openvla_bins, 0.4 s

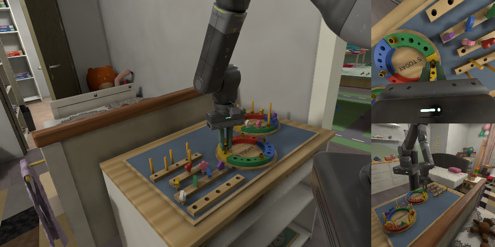R 133 71 751, 8 92 39, -97 17 -20, 14. Base. Camera 439, -9 -92 -39

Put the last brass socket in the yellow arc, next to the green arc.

128 133 131 128 128 128 0 128 128 128
